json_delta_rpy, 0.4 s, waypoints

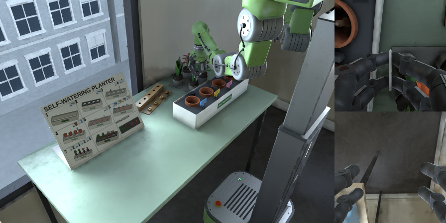R 249 -570 1057, -1 -1 -100, 100 0 -1, 77, tips 18 -46 147, 18 47 147, -18 47 147, -18 -47 147. L 498 -46 958, 1 1 -100, 99 11 1, 0, tips 19 6 145, 18 -7 145, -18 -5 146, -18 7 145. Base. Camera -309 1069 1744, 54 -58 -61, -73 -68 0

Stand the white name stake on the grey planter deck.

{"right": {"position": {"x": 0.3, "y": -0.1, "z": -0.1}, "thumb": {"thumb_x": -0.2, "thumb_y": -0.2, "thumb_z": 0.0}, "index": {"index_x": 0.0, "index_y": -0.3, "index_z": 0.0}, "middle": {"middle_x": 0.0, "middle_y": 0.5, "middle_z": -0.1}, "ring": {"ring_x": 0.0, "ring_y": 0.3, "ring_z": 0.0}}, "left": {"position": {"x": -95.1, "y": -109.5, "z": 35.3}, "rotation": {"roll": -0.1, "pitch": 0.8, "yaw": -4.5}, "thumb": {"thumb_x": -0.1, "thumb_y": -26.2, "thumb_z": -16.7}, "index": {"index_x": 0.0, "index_y": 37.1, "index_z": -27.2}, "middle": {"middle_x": 0.0, "middle_y": 37.8, "middle_z": -28.2}, "ring": {"ring_x": 0.0, "ring_y": -37.6, "ring_z": -27.7}}, "base": {"forward": 0.1, "left": 0.0, "turn_left": 0.0}}
